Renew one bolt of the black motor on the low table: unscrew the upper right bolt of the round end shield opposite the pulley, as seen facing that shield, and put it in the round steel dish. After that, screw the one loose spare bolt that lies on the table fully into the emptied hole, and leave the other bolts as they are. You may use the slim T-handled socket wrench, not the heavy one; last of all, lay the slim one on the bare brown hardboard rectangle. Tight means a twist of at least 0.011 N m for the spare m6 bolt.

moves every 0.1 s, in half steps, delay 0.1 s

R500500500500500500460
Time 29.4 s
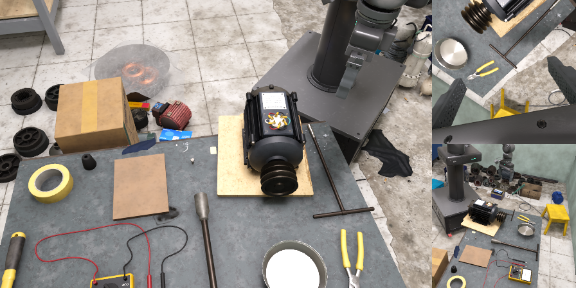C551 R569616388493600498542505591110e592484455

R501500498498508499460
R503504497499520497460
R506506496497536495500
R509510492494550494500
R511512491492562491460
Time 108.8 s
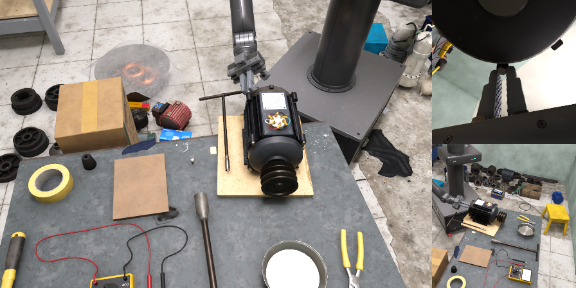C551 R525673440498499400591459499009e525602570

hold
R498502499501500498500
R498502499500500487500
R498500499501500458500
R497500501501500427500
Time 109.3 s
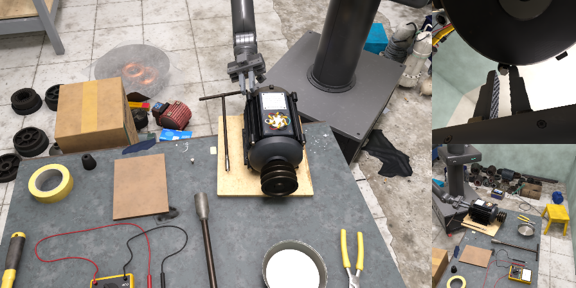C551 R524673440498500400588452499015e525601569

R498500499499500411500
R498502499499500411500
R498504499499500411500
R498504499499500418500
R498502499500500448500
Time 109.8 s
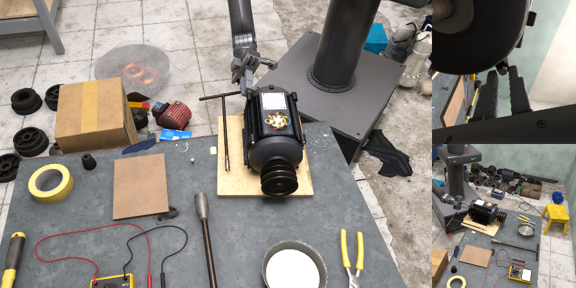C551 R524674440498500400526403500015e519596561

hold
hold
hold
R500500500499500502492
hold
R502500501501500504500
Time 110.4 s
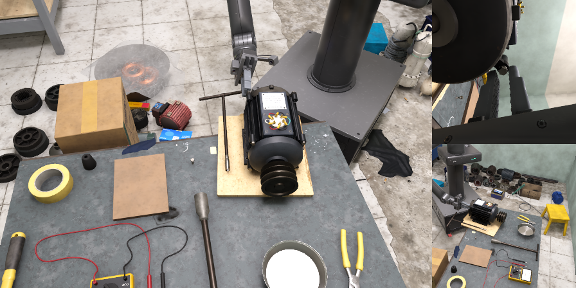C551 R524674439498500400518402500012e518595561

R502498501500500513500
R502498501501500542500
R502498501501500574500
R502496501501500587500
R504498501501500589500
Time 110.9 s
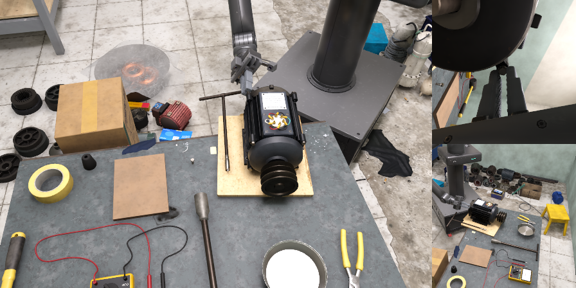C551 R524673439498500400561421499009e521598565

R504498501501500589500
R504500501501500582506e522522524
R502500501502500551500
hold
R500502500501500498500
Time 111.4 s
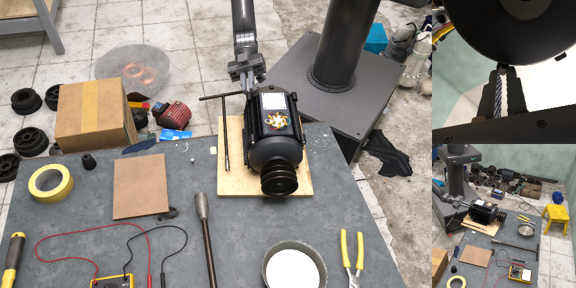C551 R525673439498500400594465498010e526602570

R500502500500500487500
R498500499499500458500
R497500501501500427500
R498502499501500414500
R498502499499500411500
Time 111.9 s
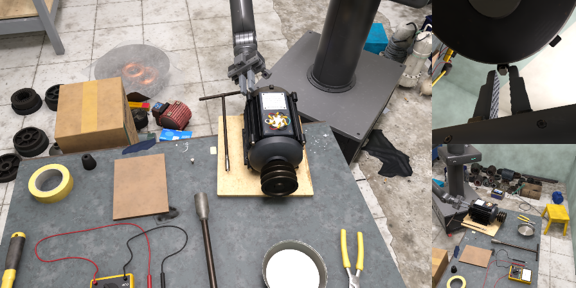C551 R524673440498500400568426499015e522598566

R496502499499500411500
R498502499499500418492
R498502499500500449500
hold
R500500500499500502500
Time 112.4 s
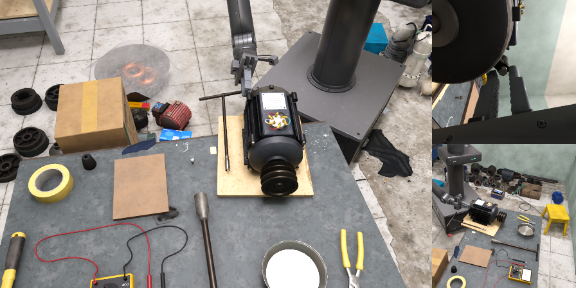C551 R524674440498500400518402500010e518595560

R502498501499500515500
R502498501501500542500
R502498501500500571500
R502496501499500586500
R504498501500500590500
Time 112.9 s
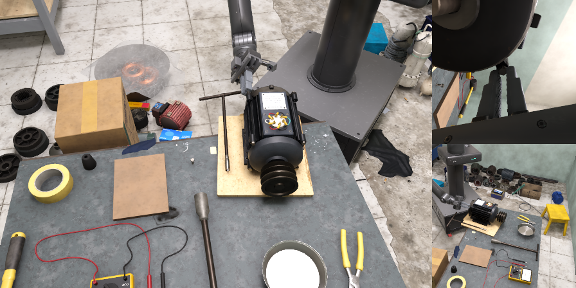C551 R524673440498499400560420500009e521598565

R504498501502502591500
R504500501501502582506
R502500501500500551500e512512514
R500502500501500515500
R500500500501500498500
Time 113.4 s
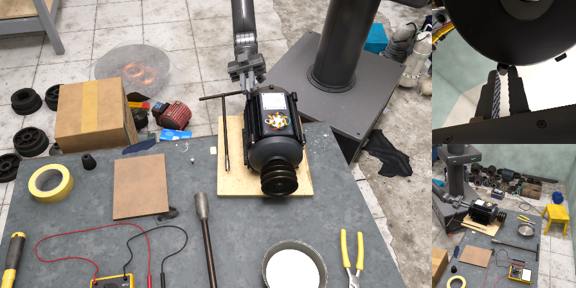C551 R525673440498500400594465498015e525602570

R500500500500500487500
R498500499501500458500
R498500499501500427500
R498500499499500413500
R497502501499500411500
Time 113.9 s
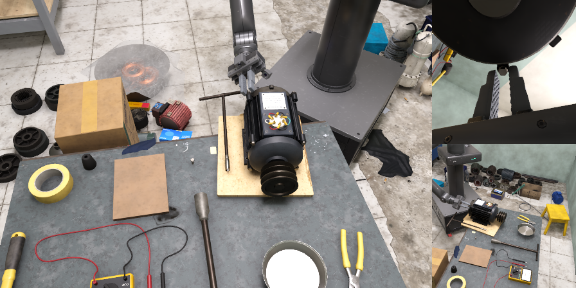C551 R524673440498500400568426499015e521598565

R497504501499500411500
R498504499499500418492
R499502497500500449500
hold
R499498502499500502500
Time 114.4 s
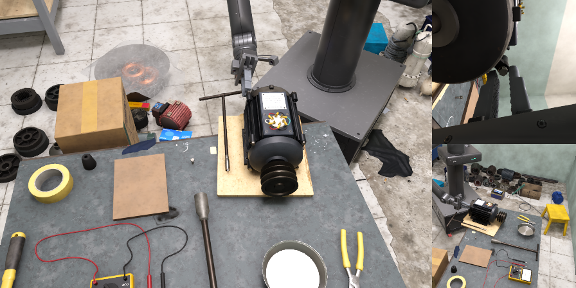C551 R524674440498500400518402500015e518595560

R500498500500500513500
R500498500501500542500
R502496501499500573500
R502496501499500588500
R502498501501500589500
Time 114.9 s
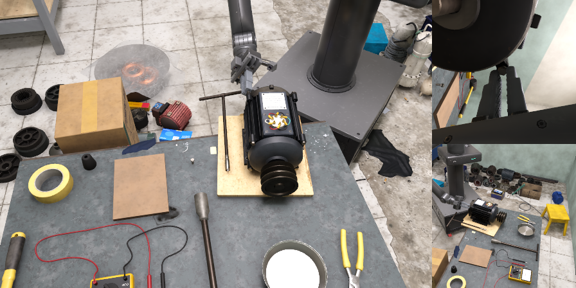C551 R524673440498499400561421500009e521598564

R504498501501500589500
R504498501501502582506
R502500501500502551500e513514517
Re501500503
R500500500501500498500
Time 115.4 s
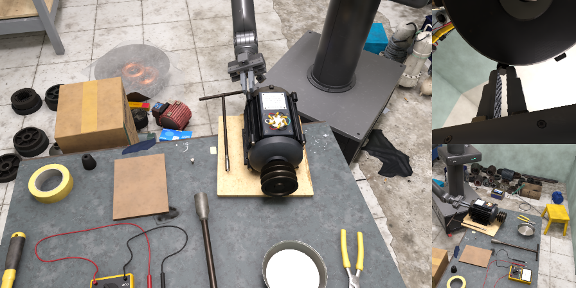C551 R525673440498499400594465498011e525602570

R500500500501500485500
R498500499499500458500
R498502499500500429500
R496502501501500414500
R498502499500500410500
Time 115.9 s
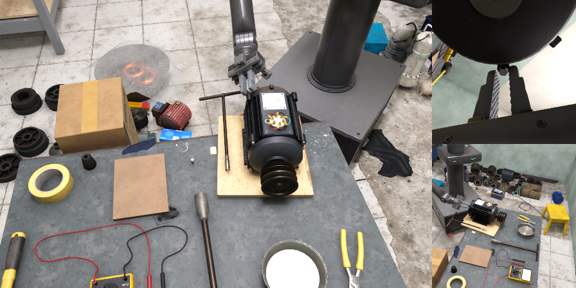C551 R524673440498500400568427499015e521598565

R498502499499500411500
R498504499499500418500
R498502499498500447500
hold
hold
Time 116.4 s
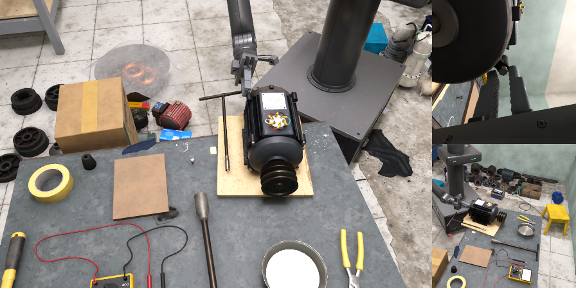C551 R524674440498500400517401500015e518594560

hold
R500500500501500503492
R501498498501498504500
R501498498500498506500
R500500500500500513500
R502498501500500540500
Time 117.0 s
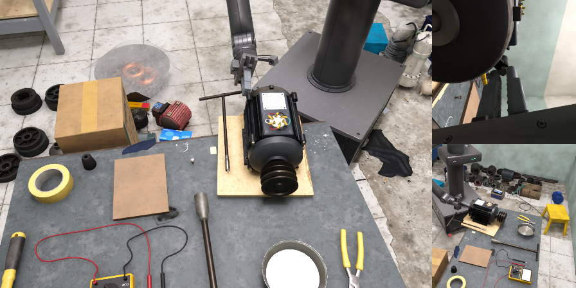C551 R524674439499500400523403500009e518594560

R502496501500500571500
R502496501501500587500
R504496501501500589500
R504498501500500590500
R504498501500500584506
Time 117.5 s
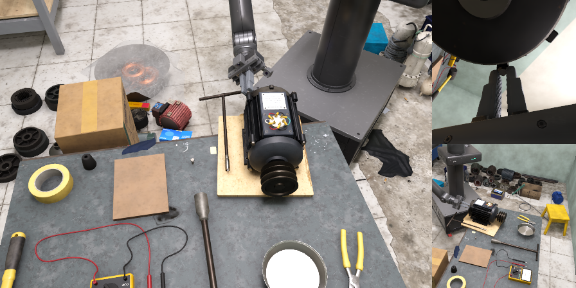C551 R525673439499500400584445499009e523599567

R502500501500500551500
R500500500499500515500
R500500500501500496500
R500500500500500487500
R498500499499500458500
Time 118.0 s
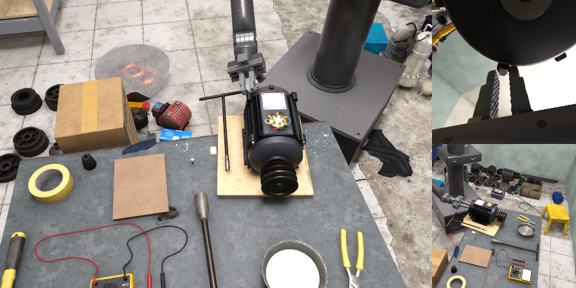C551 R525673439499500400592461499015e525601569

R496502501501502427500
R497502501501500414500
R498502499499500411500
R498502499499500411500
R498504499499500418492
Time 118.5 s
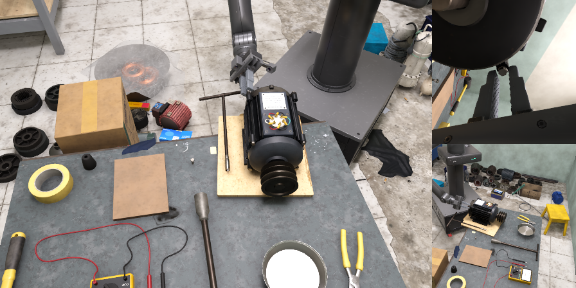C551 R524674440499500400540408499015e519595562

R498502499500500449500
hold
R500498500501500503500
R500498500500500513500
R500498500499500542500
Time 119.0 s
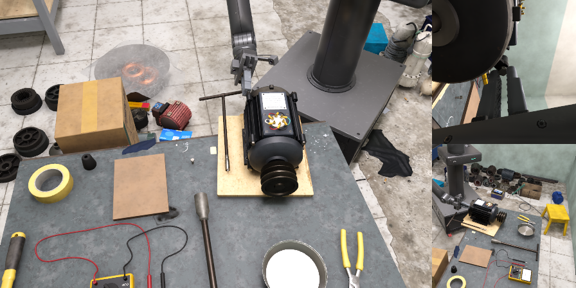C551 R524674440499500400522403499009e518594560

R502496501499500573500
R502496501501500589500e517516526
R502496501501500589500e519518527
R504498501501500589500e522522528
R504498501500500584506
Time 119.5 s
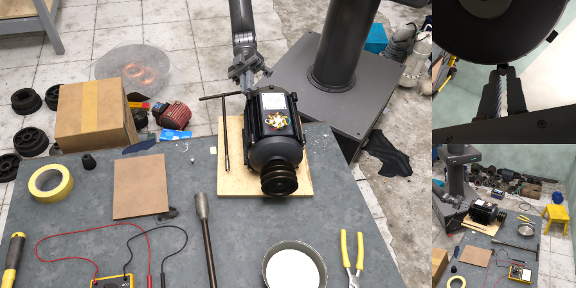C551 R525673440499500400584445499009e522599567

R502500501500500551500
R500500500499500515500
R500500500499500496500
R500500500500500487500
R497502501501500458500
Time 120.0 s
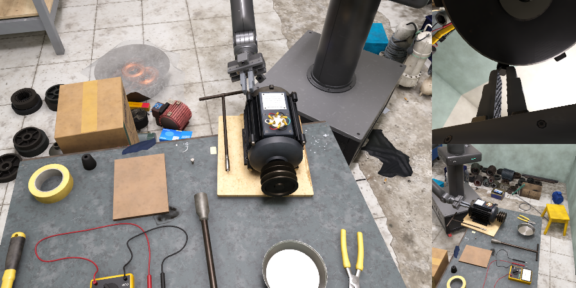C551 R525673440499500400592461499009e524600568

R497502501501500427500
R497502501501502414500
R497502501501502412500
R498502499500500410500
R498504499500500416492
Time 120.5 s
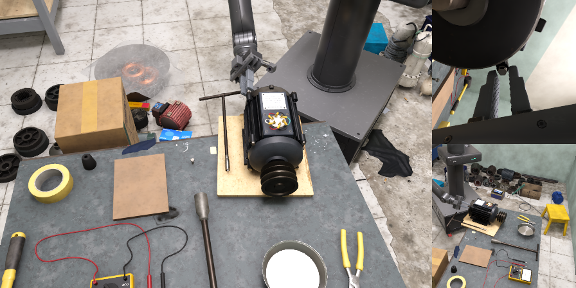C551 R524674440498500400540408499015e518595562

R499502497500500449500
R500500500501500485500
R500500500499500504500
R500498500500500513500
R502498501501500542500
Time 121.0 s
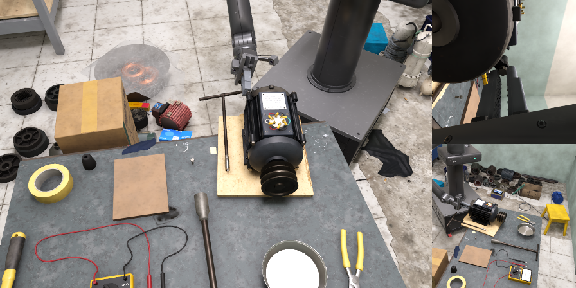C551 R524674440498500400522403499010e517594560

R502496501499500573500
R502496501499498586500
R504496501501498589500
R504498501500500590500
R504498501500500584505
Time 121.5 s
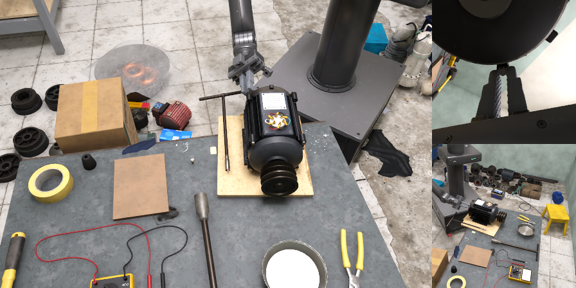C551 R525673440499500400584445499010e522599567

R502500501500500551500
R500500500499500515500
R499500502499500496500
R499500502501502485500
R498500499501502458500e485484482
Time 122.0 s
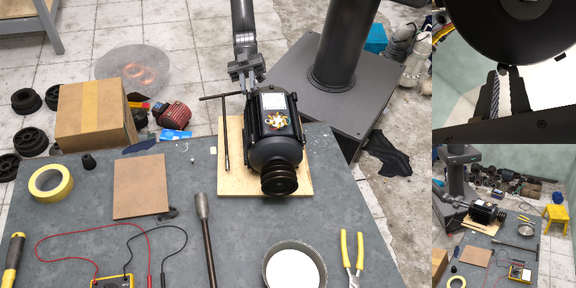C551 R525673440498500400592461498015e524601569

R498500499500500429500e475474469
R496502499501500414500
R496502499499500411500
R498504499499500411500
R500504500500500416500
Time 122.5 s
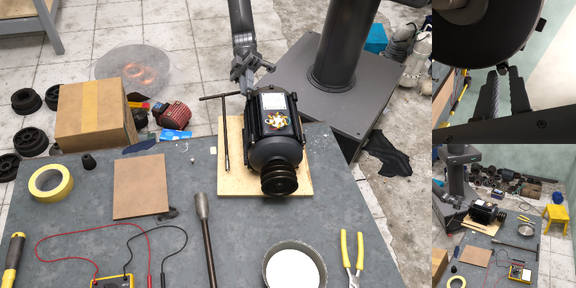C551 R524674440499500400540408499015e518595561

R500502500500500448500
R498500499500500481500
hold
hold
R500498500499500504492
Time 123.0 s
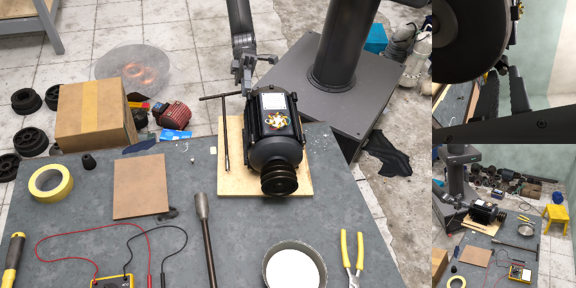C551 R524674440499500400517401499015e517593559

R500498500498502506500
R500500500500502506500
R502500501500500513500
R502498501501500542500
R502496501502500572500
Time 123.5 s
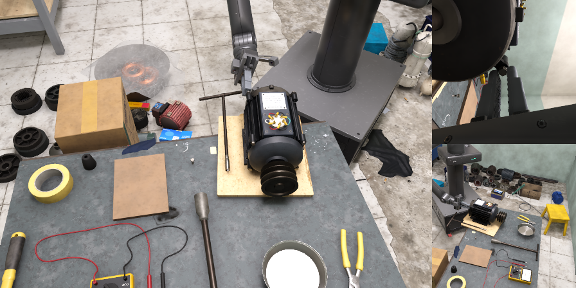C551 R524674440498500400533406499010e518595561

R502496501501500587500
R504496501501500589500
R504498501501500589500
R504498501501500582510
R502498501500500551505
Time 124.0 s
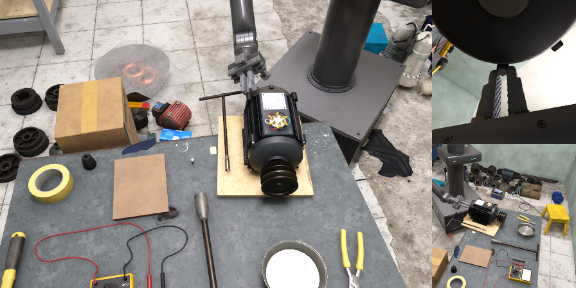C551 R525673440498500400591459498010e524600568

R499500502499500515500
R499500502499500497500
R500500500500500487500
R498500499501500458500
R498500499501500427500
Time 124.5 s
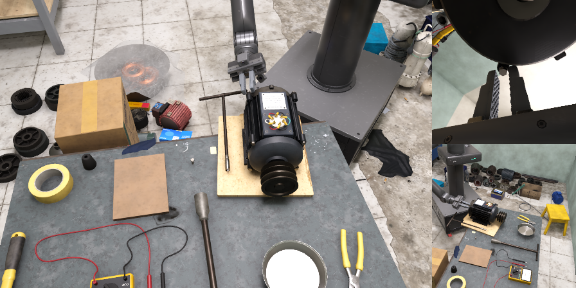C551 R525673440498500400588452498015e523600568

R498502499499500413500
R498502499499500411500
R497504501499500411500
R498504499499500418492
R498502499500500449500
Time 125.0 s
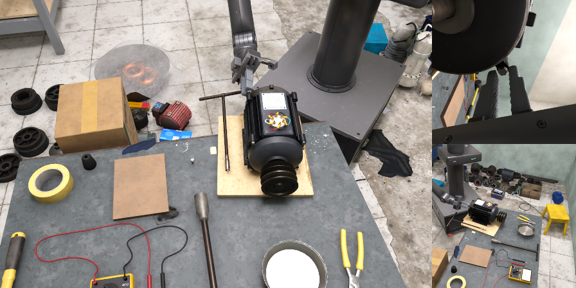C551 R524674440498500400526404500015e518594560

hold
R500498500499500502500
R500498500500500513500
R501498498501500542500
R503496499499500573500
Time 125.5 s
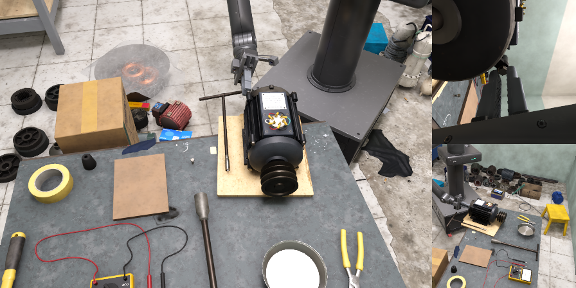C551 R524674440498500400533405499010e518594561

R503496499499500588500
R504496499500500590500
R504498499502500589500
R504498499501500582505e519518525
R502500501500500551500e511512512
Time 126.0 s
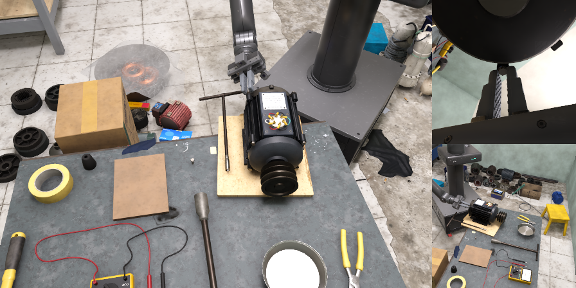C551 R525673440498500400591459498010e523600568

hold
R500500500501500496500
R500500500501500485500
R498500499499500458500
R496502501500500429500
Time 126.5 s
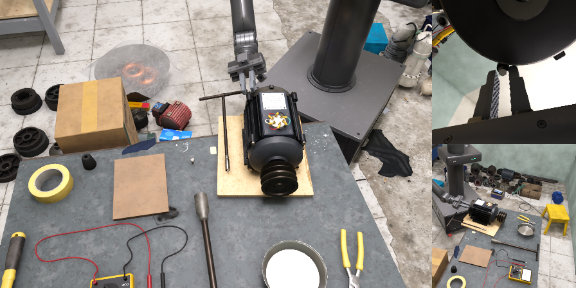C551 R525673440498500400588452499015e523599567

R496502499499500413500
R498502499499502411500
R498502499499500411500
R498502499499500418492
R500502500500500449500
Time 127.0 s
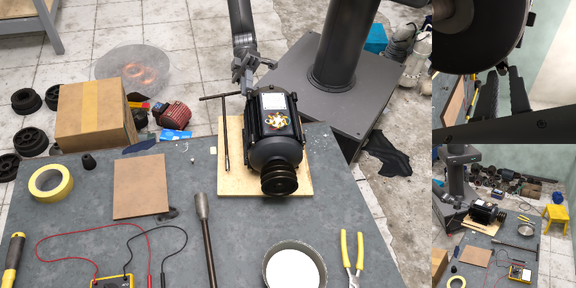C551 R524674440498500400526404500015e517594559

R500500500501500485500
R500500500499500502500
R500498500500500513500
R500498500501500542500
R502496501500500571500
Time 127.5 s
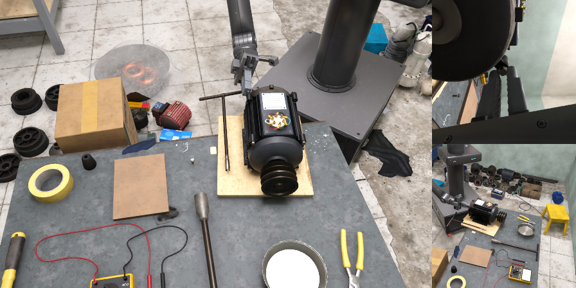C551 R524674440498500400533406499010e518594560

R502496501499500586500
R502496501500500590500
R504498501500500590500
R504498501501502582510
R502498501501502549505
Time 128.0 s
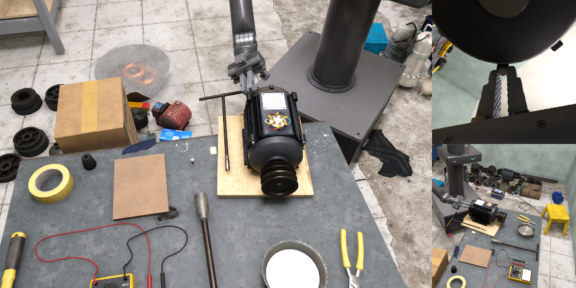C551 R525673440498499400591459498010e524600568

hold
R499500502501500498500
R499500502500500487500
R498500499499500458500
R496502499500500429500
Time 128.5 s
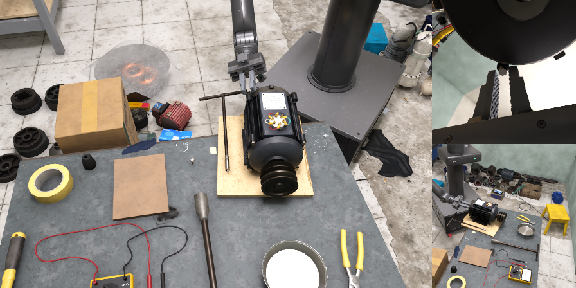C551 R525673440498500400588452498015e523599568

R498502499501500414500
R498502499500500410500
R498502499499500411500
R498502499499500418500
R498502499498500447500
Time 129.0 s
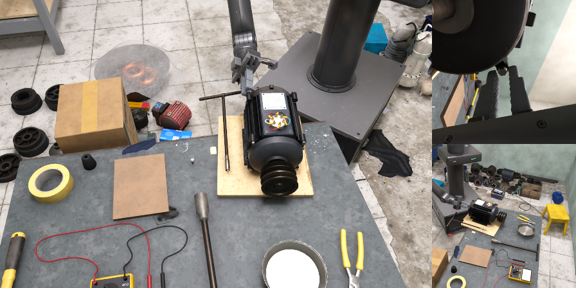C551 R524674440498500400526404499015e517594560

hold
R500500500
hold
R500500500500500500492
R500500500501500503500
hold
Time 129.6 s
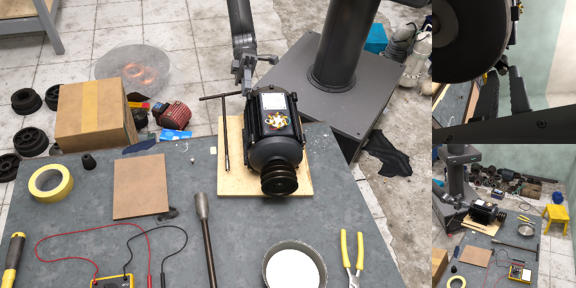C551 R524674440498500400519402500015e517594559

R500498500501500504500
R500500500500500513500
R500498500501500542500
R502496501500500571500e510508516
R502496501499500586500e512512521
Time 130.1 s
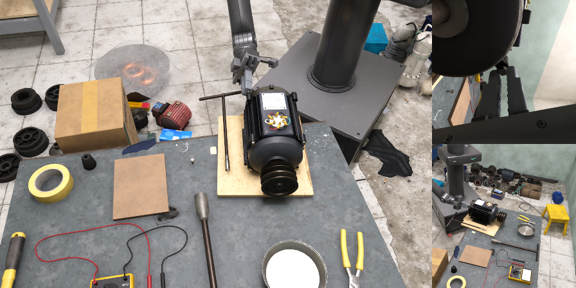C551 R524674440498500400547412499010e518595561

R502496501501500589497e519518527
R504498501502500589500
R504498501501500582510
R502500501500500551505
hold
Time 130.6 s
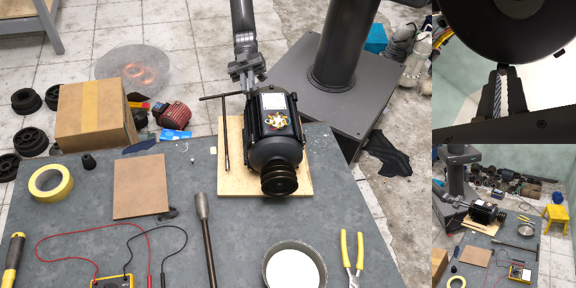C551 R525673440498500400593464498010e523600568

R499500502501500498500
R500500500501500485500
R498500499499500458500
R498500499500500429500
R496502499501500414500
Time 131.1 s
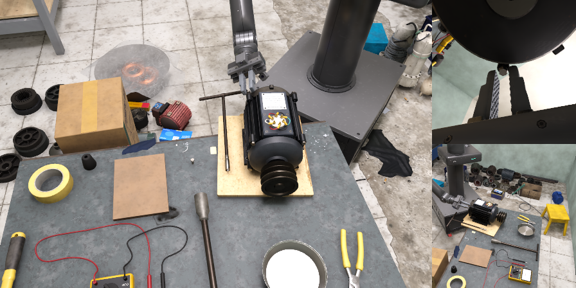C551 R524673440498500400579439499015e521597565

R498502499500500410500
R498504499500502410500
R498502499499502418492
R497502501499500451500
R500500500
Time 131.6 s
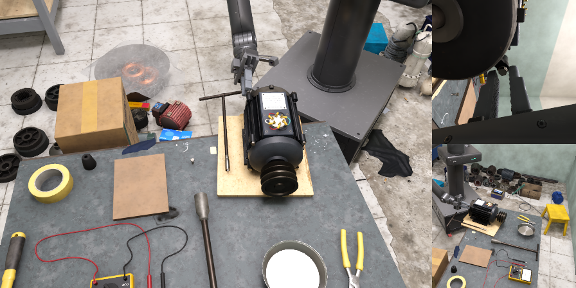C551 R524674440498500400519402499015e516593558

R500500500499500502500
R500498500500500513500
R500498500501500542500
R502496501500500571500
R502496501499500586497
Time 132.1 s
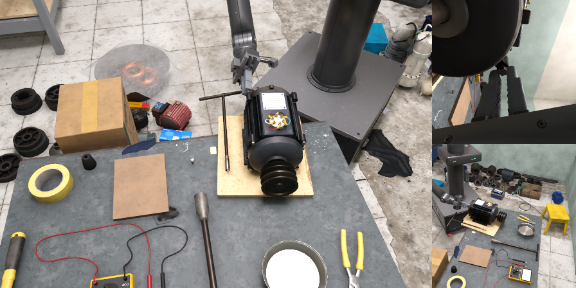C551 R524674440498500400547412499010e518594561

R502496501500500590500
R504498501500500590500
R504498501501500582505
R502498501500500551500
R500500500501500515500
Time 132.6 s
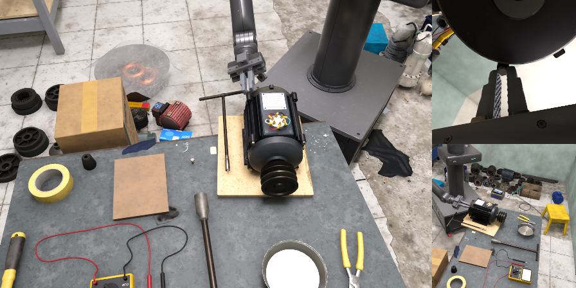C551 R525673440499500400593465499010e523600568

R499500502501500496500
R499500502500502487500
R498500499499502458500
R498502499500500429500
R498502499501500414500
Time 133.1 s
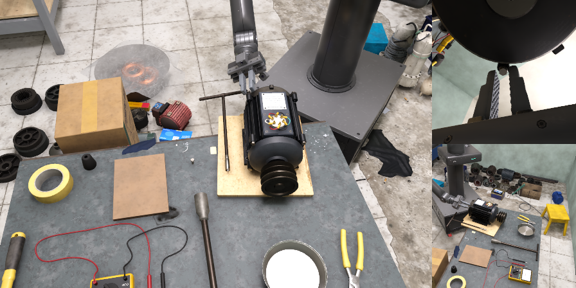C551 R525673440498500400579439498015e521597565

R496502499499500411500
R498502499499500411500
R498502499499500418492
R498502499500500449500
R500500500
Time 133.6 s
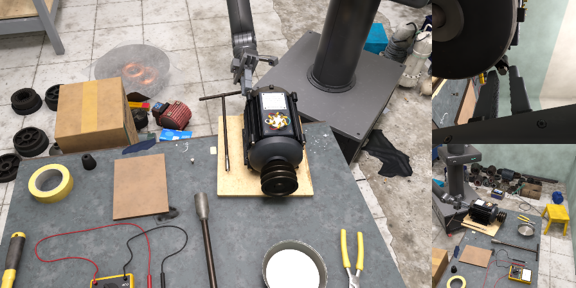C551 R524674440499500400520402499015e516593558

R500500500499500502500
R500500500500500513500
R502498501501500542500
R502496501499500573500e510510520
R502496501499500586500e515514524
